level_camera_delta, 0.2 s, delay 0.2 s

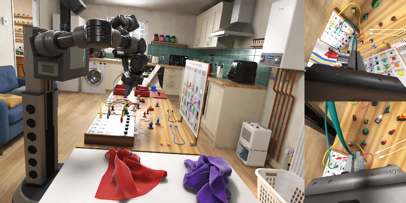R -118 237 1158, -27 87 40, 83 0 56, 9. L -139 111 1204, 24 91 -35, 83 0 56, 3. Base. Camera 1215, 2 23 97, 100 -10 0

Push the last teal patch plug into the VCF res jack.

R500500500500500500491 L500500500500500500523
